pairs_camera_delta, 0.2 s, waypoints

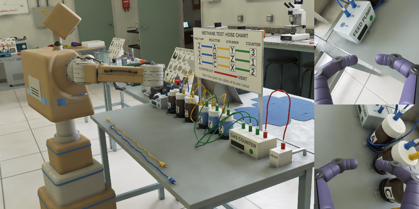R 22 -50 1882, 13 34 93, 89 -46 5, 26, tips 0 -22 130, 0 21 131. L -190 -115 2214, 82 57 -3, -44 61 -66, 27, tips 0 22 130, 0 -21 131. Base. Camera 629, -7 -96 -28

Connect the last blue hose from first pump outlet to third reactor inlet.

R: position x=-3 y=+37 z=-60 rotation rx=-16.7 ry=-4.4 rz=-2.7 thumb thumb_x=+0 thumb_y=+0 thumb_z=+0 index index_x=+0 index_y=+1 index_z=+0 | L: position x=-56 y=+15 z=+4 rotation rx=+6.5 ry=+1.6 rz=+16.5 grip=+1 thumb thumb_x=+0 thumb_y=+0 thumb_z=-1 index index_x=+0 index_y=+0 index_z=+0 | base forward=+0 left=+1 turn_left=+0.0
